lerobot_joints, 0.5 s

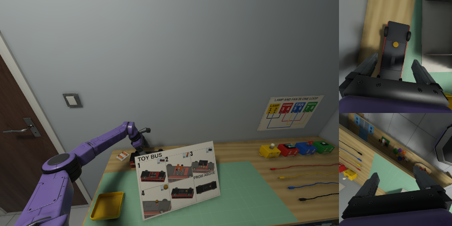R joints 99 85 83 136 44 96 132, 435 -301 207, 36 -5 -93, -88 31 -36, 94. L joints 73 63 100 65 83 83 -86, 603 434 117, 22 -36 -91, -85 -52 0, 94. Torso joints 736. Base. Camera 132 40 721, 79 38 -47, 43 -90 0
{"right_j1.pos": 99.1, "right_j2.pos": 84.5, "right_j3.pos": 82.7, "right_j4.pos": 135.6, "right_j5.pos": 44.5, "right_j6.pos": 95.8, "right_j7.pos": 132.2, "right_grip.pos": 100, "left_j1.pos": 73.5, "left_j2.pos": 62.5, "left_j3.pos": 100.3, "left_j4.pos": 64.7, "left_j5.pos": 83.1, "left_j6.pos": 82.7, "left_j7.pos": -85.6, "left_grip.pos": 100, "t1.pos": 736.4, "forward.pos": 0.0, "left.pos": 0.0, "turn_left.pos": 0.0}

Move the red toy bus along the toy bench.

{"right_j1.pos": 99.1, "right_j2.pos": 84.5, "right_j3.pos": 82.7, "right_j4.pos": 135.6, "right_j5.pos": 44.5, "right_j6.pos": 95.9, "right_j7.pos": 132.2, "right_grip.pos": 100, "left_j1.pos": 70.7, "left_j2.pos": 58.6, "left_j3.pos": 100.2, "left_j4.pos": 59.3, "left_j5.pos": 85.3, "left_j6.pos": 79.5, "left_j7.pos": -87.9, "left_grip.pos": 100, "t1.pos": 736.4, "forward.pos": 0.1, "left.pos": 0.0, "turn_left.pos": 0.0}
